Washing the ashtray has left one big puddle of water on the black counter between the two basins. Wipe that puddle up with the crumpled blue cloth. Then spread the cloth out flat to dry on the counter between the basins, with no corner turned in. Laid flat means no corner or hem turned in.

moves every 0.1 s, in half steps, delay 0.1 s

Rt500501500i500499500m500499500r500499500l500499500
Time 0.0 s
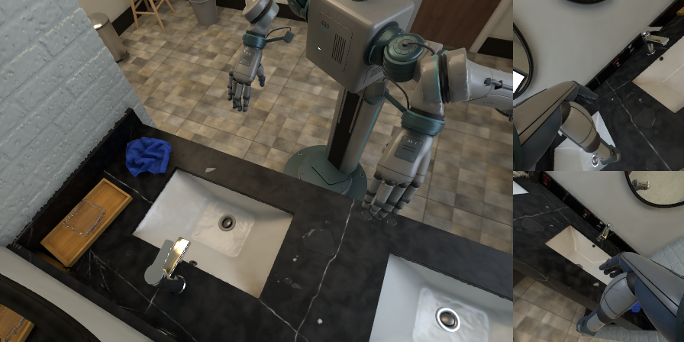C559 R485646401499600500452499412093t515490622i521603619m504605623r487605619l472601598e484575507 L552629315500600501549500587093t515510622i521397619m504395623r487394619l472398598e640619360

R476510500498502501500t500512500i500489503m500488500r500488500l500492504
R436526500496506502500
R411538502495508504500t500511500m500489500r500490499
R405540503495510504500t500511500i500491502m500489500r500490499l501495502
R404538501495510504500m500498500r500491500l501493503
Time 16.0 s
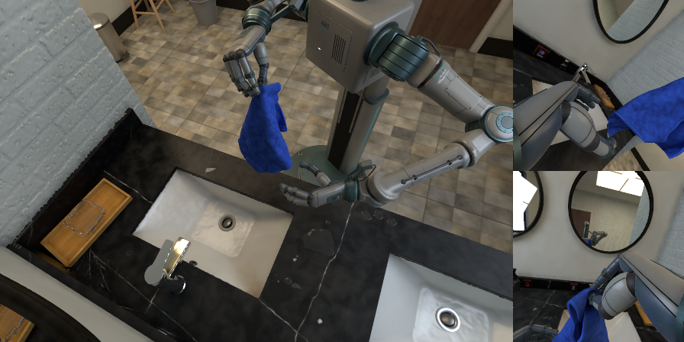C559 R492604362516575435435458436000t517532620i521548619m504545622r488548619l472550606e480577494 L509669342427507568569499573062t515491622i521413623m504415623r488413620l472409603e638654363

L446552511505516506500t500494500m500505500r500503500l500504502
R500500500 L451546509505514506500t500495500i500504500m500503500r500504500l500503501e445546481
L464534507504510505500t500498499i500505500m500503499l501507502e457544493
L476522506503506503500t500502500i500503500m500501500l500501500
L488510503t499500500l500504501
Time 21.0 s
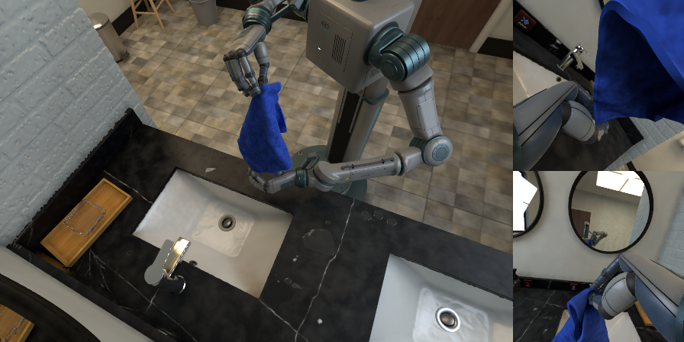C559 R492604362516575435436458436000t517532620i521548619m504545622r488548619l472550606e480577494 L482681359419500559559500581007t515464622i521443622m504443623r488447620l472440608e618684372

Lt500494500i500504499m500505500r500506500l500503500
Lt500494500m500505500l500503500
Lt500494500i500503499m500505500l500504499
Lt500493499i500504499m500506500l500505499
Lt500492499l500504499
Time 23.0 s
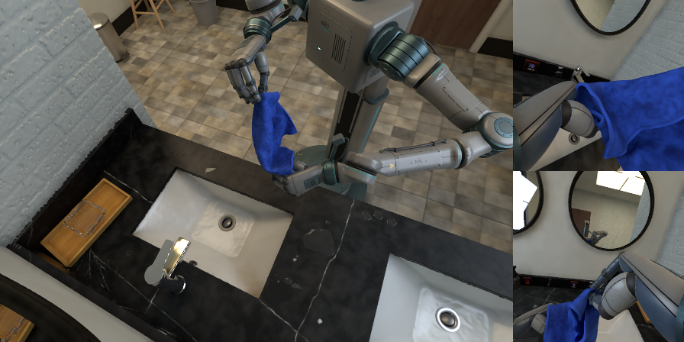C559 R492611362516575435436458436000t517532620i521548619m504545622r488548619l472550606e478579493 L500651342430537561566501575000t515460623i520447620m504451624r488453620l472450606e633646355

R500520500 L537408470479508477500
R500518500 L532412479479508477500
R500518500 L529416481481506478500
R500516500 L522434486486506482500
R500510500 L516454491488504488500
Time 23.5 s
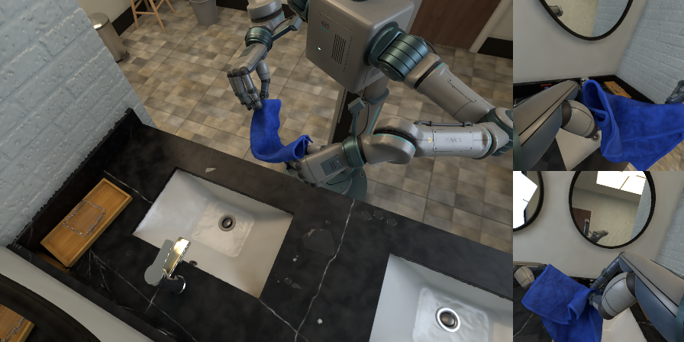C559 R492616362516575435436458436000t517532620i521548619m504545622r488548619l472550606e477580492 L509629336444561556570500571000t515460623i520447620m504452623r488453620l472450606e630637351

R500506500 L510476493492502492500
L505490496
hold
hold
hold
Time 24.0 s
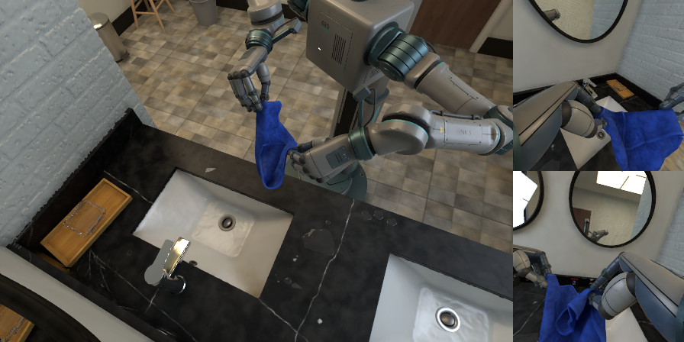C559 R492616362516575435436458436000t517532620i521548619m504545622r488548619l472550606e477581492 L510626335446565554571500570000t515460623i520447620m504452623r488453620l472450606e629635350

hold
hold
hold
hold
hold
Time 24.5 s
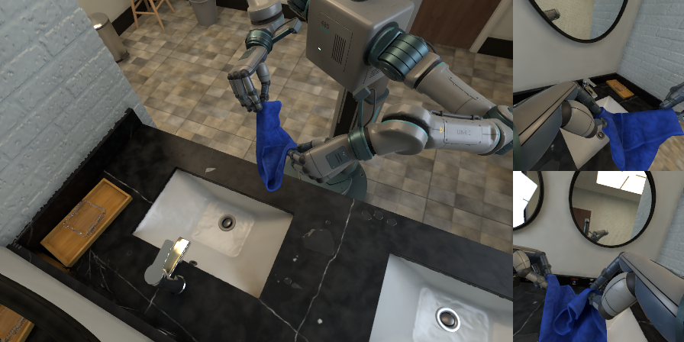C559 R492616362516575435436458436000t517532620i521548619m504545622r488548619l472550606e477581492 L510626335446565554571500570000t515460623i520447620m504452623r488453620l472450606e629635350

hold
hold
hold
hold
hold
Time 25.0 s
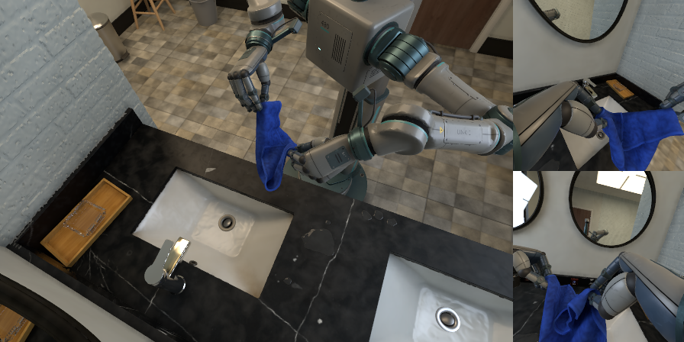C559 R492616362516575435436458436000t517532620i521548619m504545622r488548619l472550606e477581492 L510626335446565554571500570000t515460623i520447620m504452623r488453620l472450606e629635350

hold
hold
hold
hold
hold
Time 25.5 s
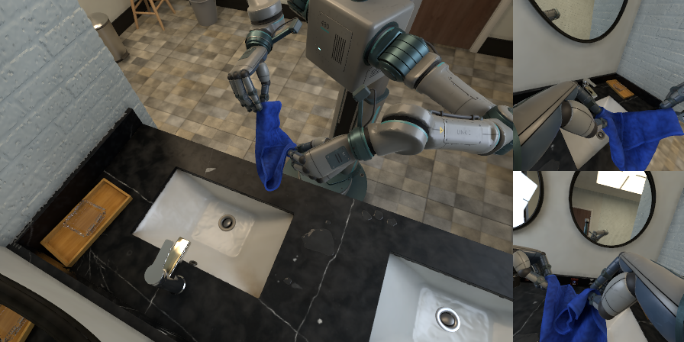C559 R492616362516575435436458436000t517532620i521548619m504545622r488548619l472550606e477581492 L510626335446565554571500570000t515460623i520447620m504452623r488453620l472450606e629635350

hold
hold
hold
hold
hold
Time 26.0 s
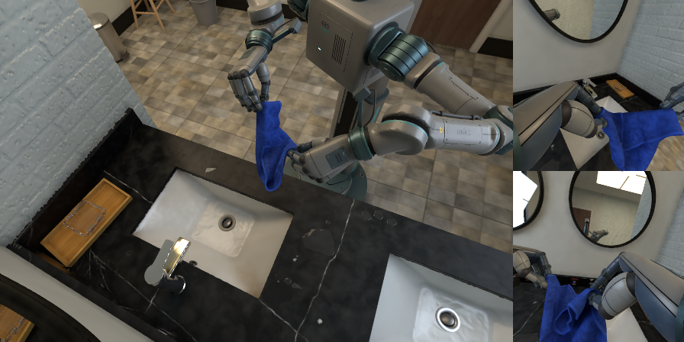C559 R492616362516575435436458436000t517532620i521548619m504545622r488548619l472550606e477581492 L510626335446565554571500570000t515460623i520447620m504452623r488453620l472450606e629635350

hold
hold
hold
hold
hold
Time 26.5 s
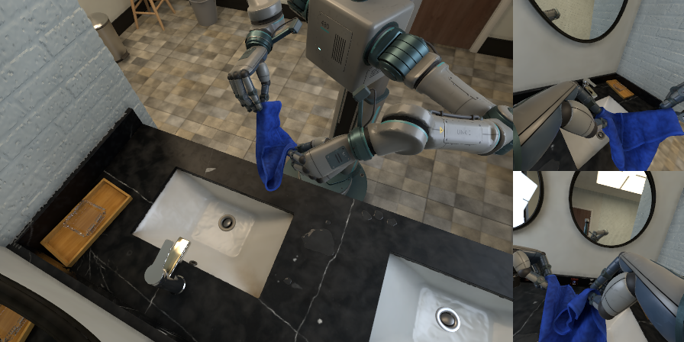C559 R492616362516575435436458436000t517532620i521548619m504545622r488548619l472550606e477581492 L510626335446565554571500570000t515460623i520447620m504452623r488453620l472450606e629635350

hold
hold
hold
R498494505t502527488i498485492m501494496r500502500l501501500
R498490510t501513496i500501500m500508501r499510502l498510502
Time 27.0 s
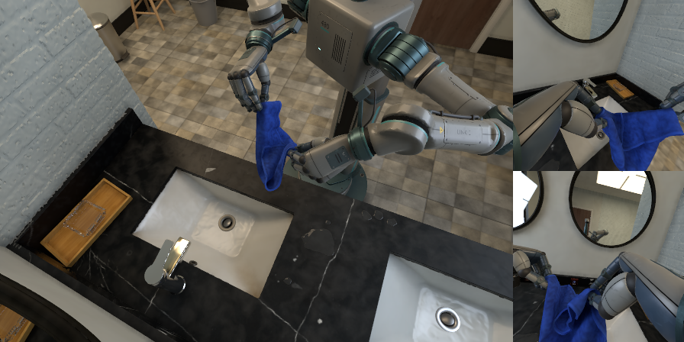C559 R492616362516575435435458436000t517532620i521548619m504545622r488548619l472550606e477581492 L510626335446565554571500570000t515460623i520447620m504452623r488453620l472450606e629635350

R497492512499500498500t499492502i500518504m499528504r499526501l499521502 L505502496499500498500
R495500513498500496500t498483502i500529504m500529502r499525500l500528500 L510504487495500494500
R494512516497502493500t498479502i499528502m501520500r501517499l501520499 L520508471488498488500
R492524517496502491500t499488501i499516500m501511498r501508499l501511499 L532514459483496481500
R490530517495504489500t500496500i500505500r501506499l501504499 L541516449480496476500
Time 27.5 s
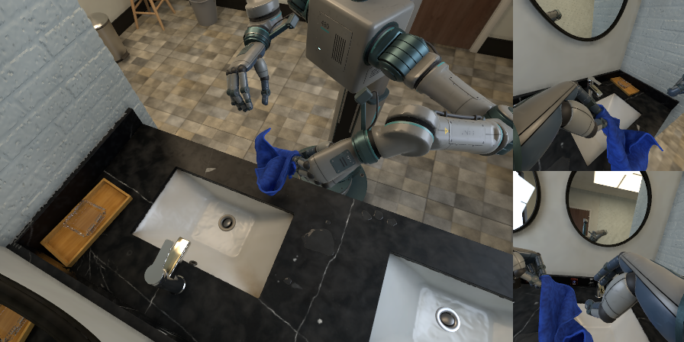C559 R491617366519572433433460438047t515516622i521579623m504576624r487576620l471579607e474583497 L515629329452573548570499571000t515460623i520447620m504452623r488453620l472450606e629635350

R491536519496504486500r500504499 L545518443477496473500
R490536522495504485500 L546522440475498474500
R489538520495504485500i500499500e472540517 L545524443475498474500
R491542515495504485500 L544532447477496473500
R493546510494506483500 L541544455477496473500
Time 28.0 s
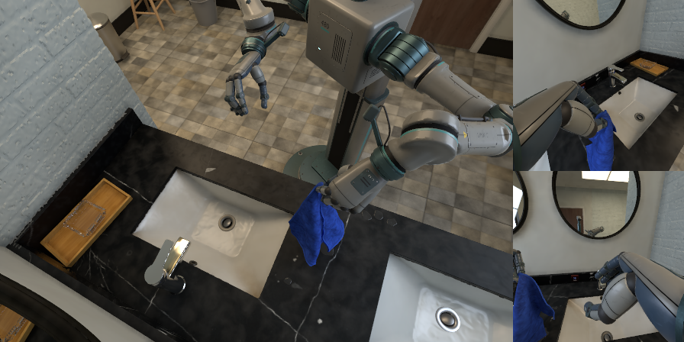C559 R488627371526566429425467442049t515516622i521579623m504579623r487580619l472581607e468593501 L528636313471591528567498574000t515460623i520447620m504452623r488453620l472450606e629633350

R496552500493506479500 L536562468479496477500
R496556491492506477500 L534580478479496479500
R499560487492508477500 L532590483481498478500
R500560485492508477500 L529592487482498480500
R503562483491506475500 L526596489483496481500
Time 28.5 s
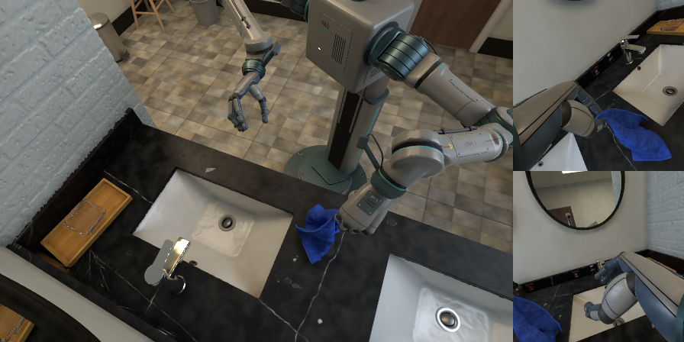C559 R488642369534554423416480449049t515516622i521579623m504579623r487580619l472581607e461606497 L538658306491599509565499576000t515460623i520447620m504452623r488453620l472450606e633641354

R503562481489508476500e481572473 L518594492484498483500e513530518
R507562477490508478500e484574470 L504592494488498488500
R513562475493506479500 L489590494494498492500
R516560473494506481500 L479590496
R518554472494506483500 L471584500
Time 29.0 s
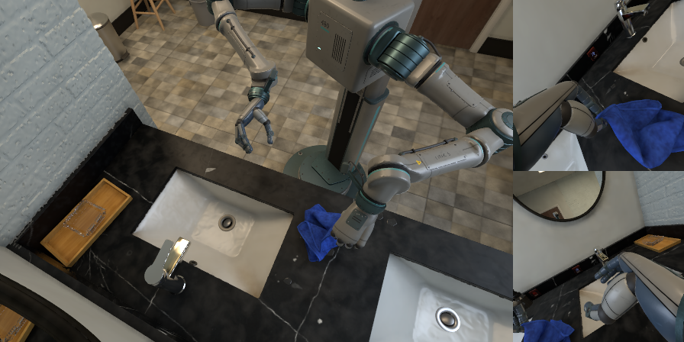C559 R491659362539540417411494456049t515516622i521579623m504579623r487580619l472581607e458624488 L538683304501600501564499577000t515460623i520447620m504452623r488453620l472450606e634644356

R516542477494504487500 L468578501
R511528484496502491500 L469566503
R504516494498502495500 L470556507
L474544505
R500500500 L480530505498500501500
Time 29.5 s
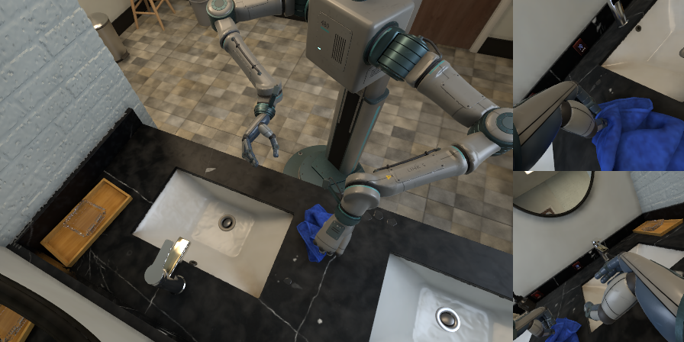C559 R493665358539534415409500458049t515516622i521579623m504579623r487580619l472581607e458632484 L530701305501600501564499577000t515460623i520447620m504452623r488453620l472450606e628635350

L488518503
L494510501
hold
hold
hold
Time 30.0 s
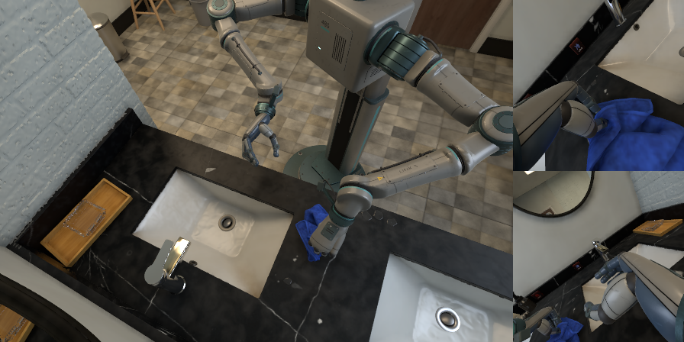C559 R493665358539534415409500458049t515516622i521579623m504579623r487580619l472581607e458632483 L529703305501600500564500577000t515460623i520447620m504452623r488453620l472450606e626633348

hold
hold
R499502498
hold
hold
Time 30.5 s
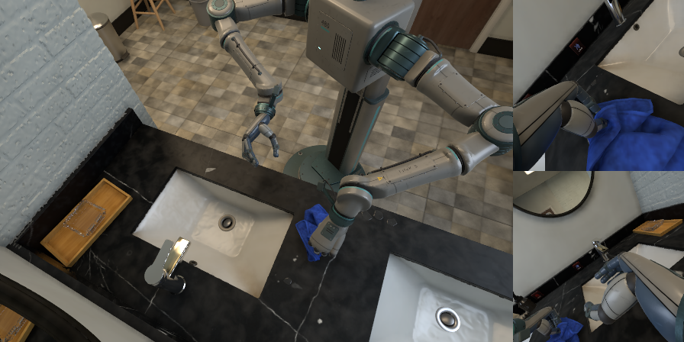C559 R493665358539534415409500458049t515516622i521579623m504579623r487580619l472581607e458632483 L529703305501600500564500577000t515460623i520447620m504452623r488453620l472450606e626633348

hold
L496504500
L471506493
L449508490
R495502498 L455508518
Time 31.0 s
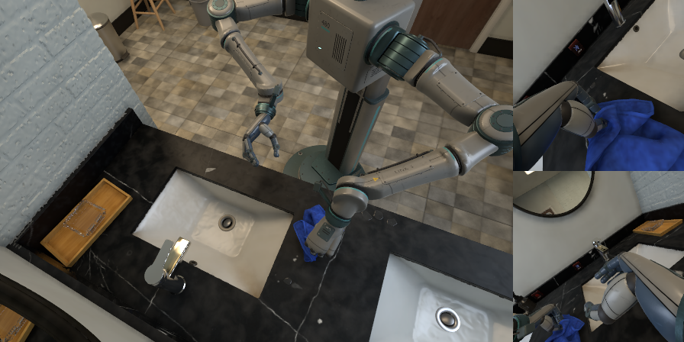C559 R494665358539534415409500458049t515516622i521579623m504579623r487580619l472581607e458632483 L523703304501600500564500577000t515460623i520447620m504452623r488453620l472450606e618627345

L479506551
L510506572
L536506576
L558506562
L570506539
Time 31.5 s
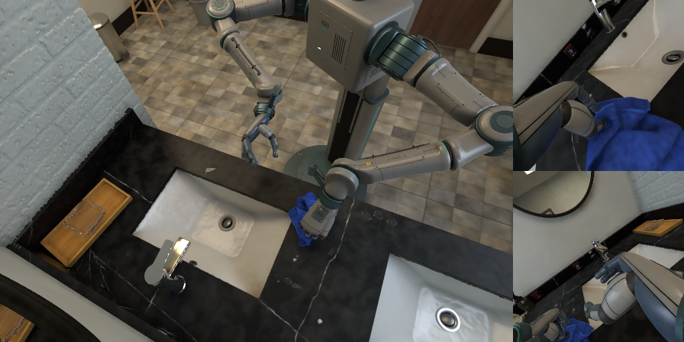C559 R493665358540534415409500458049t515516622i521579623m504579623r487580619l472581607e458632483 L527703320500600500564500577000t515460623i520447620m504452623r488453620l472450606e628636350

L572506505
L568506472
L546504442
L520504423
L491504416
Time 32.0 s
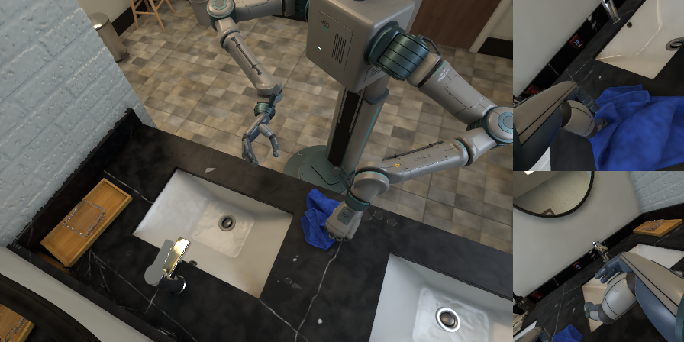C559 R493665358539534415409500458049t515516622i521579623m504579623r487580619l472581607e458632483 L540704311500600500564500577000t515460623i520447620m504452623r488453620l472450606e638647360

L468504422
L446504439500500500500
L434502459
L431502492
L435502527
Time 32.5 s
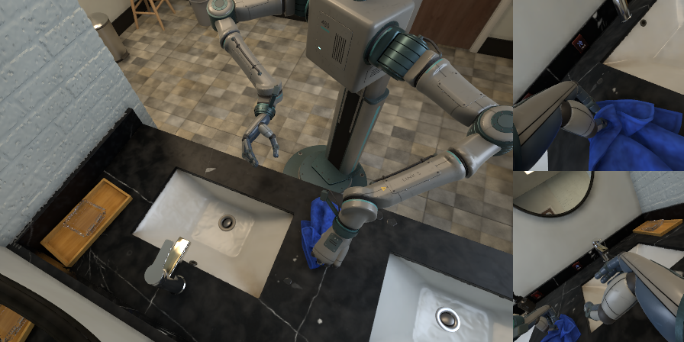C559 R493665358539534415409500458049t515516622i521579623m504579623r487580619l472581607e458632483 L526704298501600500564499577000t515460623i520447620m504452623r488453620l472450606e620627345

R500500500 L455502557
L481504576
L511502583
L535504579
L555504559
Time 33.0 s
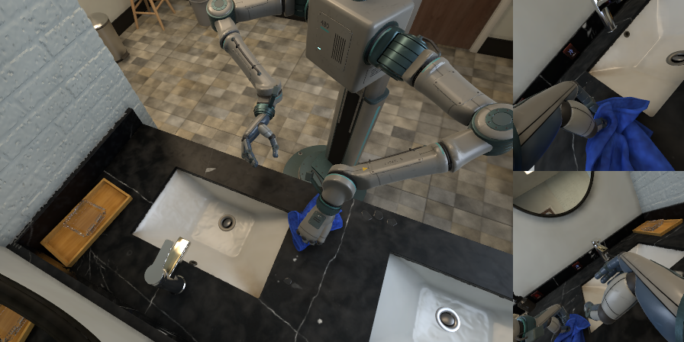C559 R493665358540534415409500458049t515516622i521579623m504579623r487580619l472581607e458632483 L524704317500600500564500577000t515460623i520447620m504452623r488453620l472450606e623631347

L568502540
L573502507
L568504472
L549504443
L525504428
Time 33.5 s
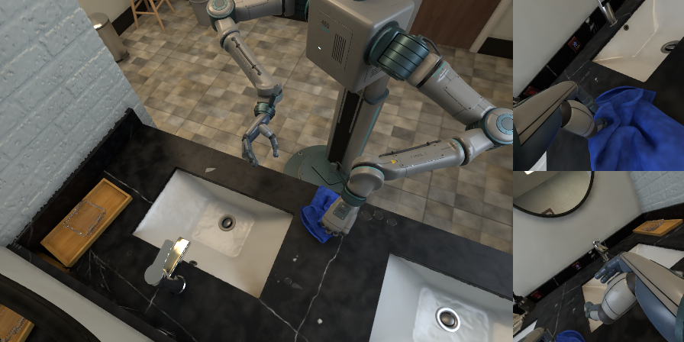C559 R493665358539534415409500458049t515516622i521579623m504579623r487580619l472581607e458632483 L540704315500600500564500577000t515460623i520447620m504452623r488453620l472450606e639650362

L506504436
L499502454
L499502474
hold
hold
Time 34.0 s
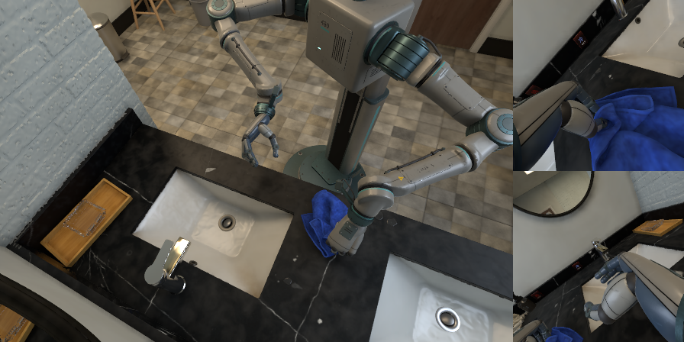C559 R493665358539534415409500458049t515516622i521579623m504579623r487580619l472581607e458632483 L540704305500600500564500577000t515460623i520447620m504452623r488453620l472450606e636646358

hold
hold
L490460502496490506500e502512505
L481416506493482510500
L477398508492478512500
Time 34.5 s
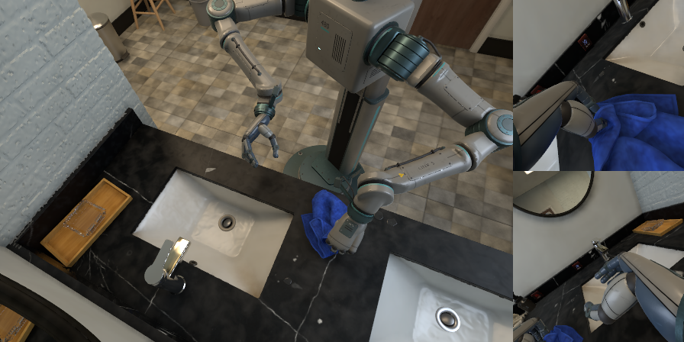C559 R493666358539534415409500458049t515516622i521579623m504579623r487580619l472581607e458632483 L538695306496600498558504581000t515460623i520447620m504452623r488453620l472450606e636648359

L478400510492478512500
L475402509494480511500
L475404509493480510500
L474406510493480510500
L470410511494480511500
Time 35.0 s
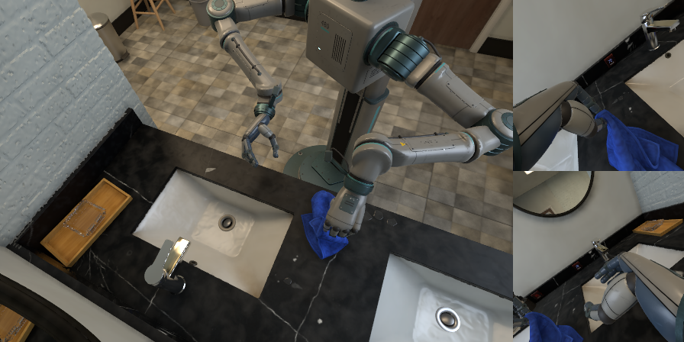C559 R493665358539534415409500458049t515516622i521579623m504579623r487580619l472581607e458632483 L531668308487599489540515591000t515460623i520447620m504452623r488453620l472450606e632641354

L464414512494480511500
L462418513493482510500
L458422514493482510500
L456424515493484510500
L456424515495484509500
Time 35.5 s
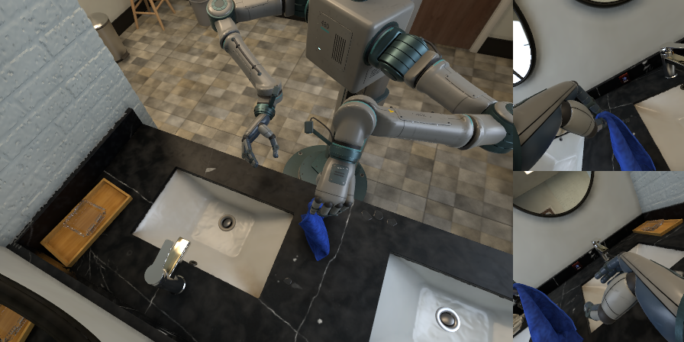C559 R493665358539534415409500458049t515516622i521579623m504579623r487580619l472581607e458632483 L520645312479596480521524595000t515460623i520447620m504453623r488453620l472450606e622624346

L456426513495482509500
L456430515495484509500
L460434513495486509500
L465442511495488509500
L474454510496490506500
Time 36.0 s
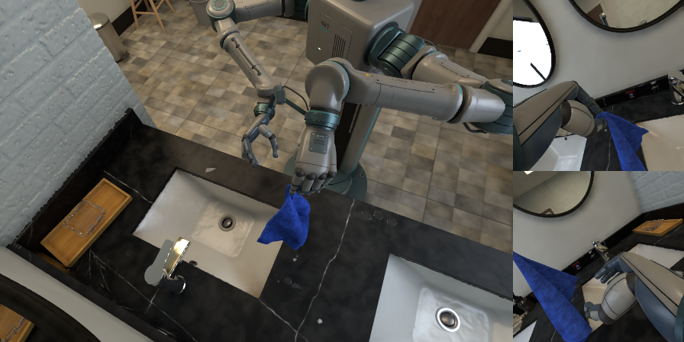C559 R493665358539534415409500458049t515516622i521579623m504579623r487580619l472581607e458632483 L508626315475593473505529595000t515459623i520447620m504453623r488453620l472450606e609606345

L483470506497492503500
L488480503497494503500
L495490502
hold
hold
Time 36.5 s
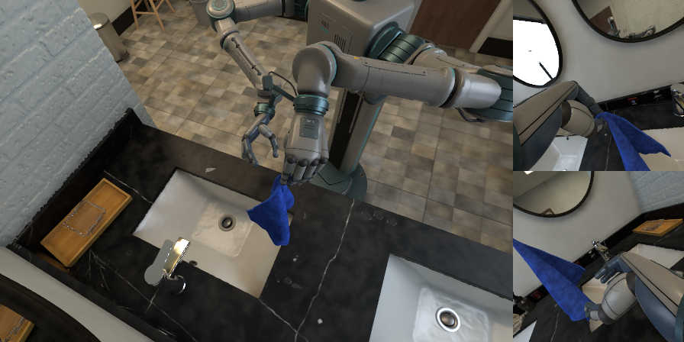C559 R493665358539534415409500458049t515516622i521579623m504579623r487580619l472581607e458632483 L506621316474592470500531595000t515460623i520447620m504452623r488453620l472450606e605601346

hold
hold
hold
hold
hold
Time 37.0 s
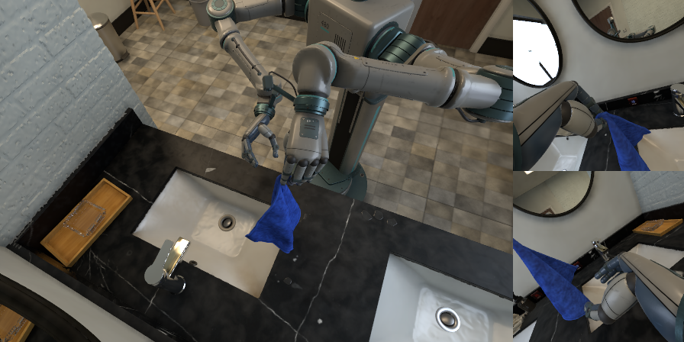C559 R493665358539534415409500458049t515516622i521579623m504579623r487580619l472581607e458632483 L506621316474592470500531595000t515460623i520447620m504452623r488453620l472450606e605601346

hold
hold
hold
hold
hold
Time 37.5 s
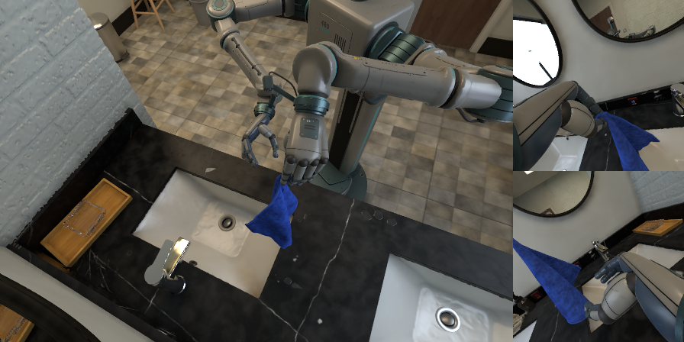C559 R493665358539534415409500458049t515516622i521579623m504579623r487580619l472581607e458632483 L506621316474592470500531595000t515460623i520447620m504452623r488453620l472450606e605601346

hold
hold
hold
hold
hold
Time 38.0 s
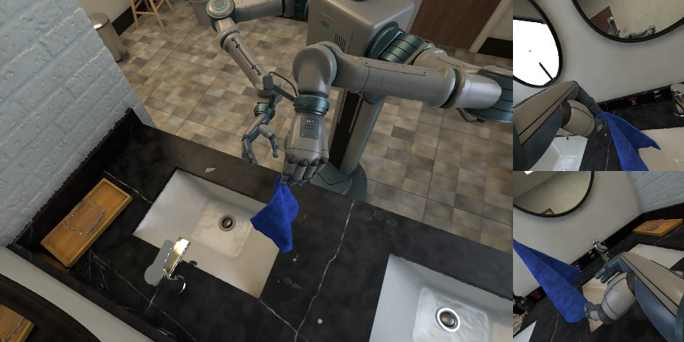C559 R493665358539534415409500458049t515516622i521579623m504579623r487580619l472581607e458632483 L506621316474592470500531595000t515460623i520447620m504452623r488453620l472450606e605601346

hold
hold
hold
hold
hold
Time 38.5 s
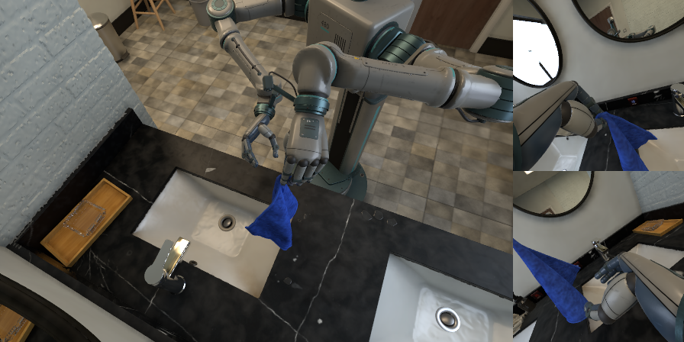C559 R493665358539534415409500458049t515516622i521579623m504579623r487580619l472581607e458632483 L506621316474592470500531595000t515460623i520447620m504452623r488453620l472450606e605601346

hold
hold
hold
hold
hold
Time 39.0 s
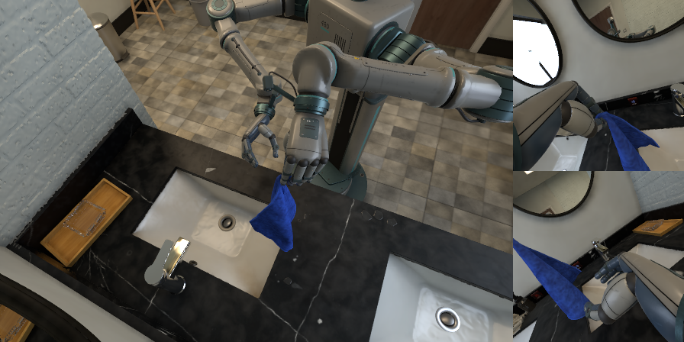C559 R493665358539534415409500458049t515516622i521579623m504579623r487580619l472581607e458632483 L506621316474592470500531595000t515460623i520447620m504452623r488453620l472450606e605601346

hold
hold
hold
hold
hold
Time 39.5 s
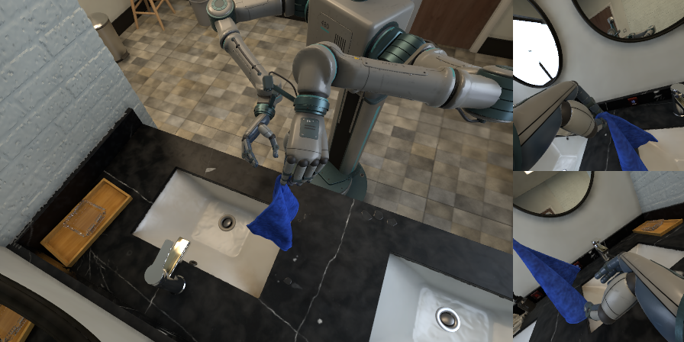C559 R493665358539534415409500458049t515516622i521579623m504579623r487580619l472581607e458632483 L506621316474592470500531595000t515460623i520447620m504452623r488453620l472450606e605601346

hold
hold
hold
hold
hold
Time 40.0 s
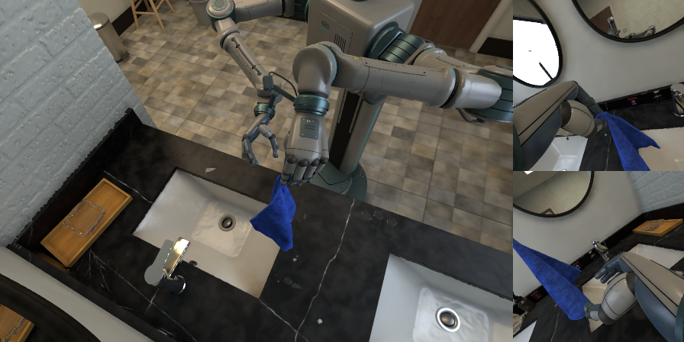C559 R493665358539534415409500458049t515516622i521579623m504579623r487580619l472581607e458632483 L506621316474592470500531595000t515460623i520447620m504452623r488453620l472450606e605601346

hold
hold
hold
hold
hold
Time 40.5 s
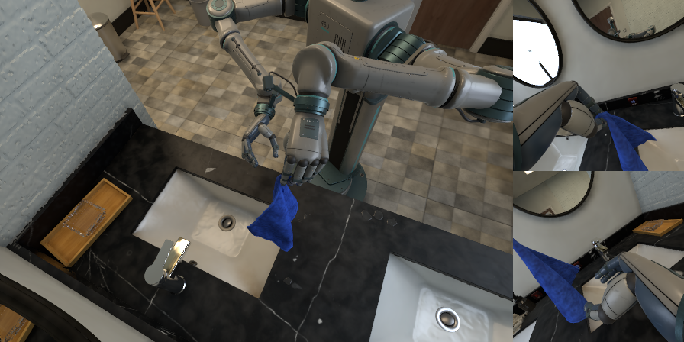C559 R493665358539534415409500458049t515516622i521579623m504579623r487580619l472581607e458632483 L506621316474592470500531595000t515460623i520447620m504452623r488453620l472450606e605601346

hold
hold
hold
hold
hold
